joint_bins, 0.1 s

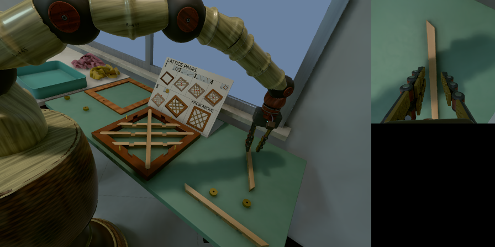R joints 43 60 15 46 0 59 -61, 623 -542 69, 0 1 -100, 32 -95 -1, 32. Torso joints 246. Base. Camera -67 -546 567, 73 37 -57, 52 -85 12

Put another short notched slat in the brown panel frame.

128 128 128 128 128 128 128 61 128 128 128 128
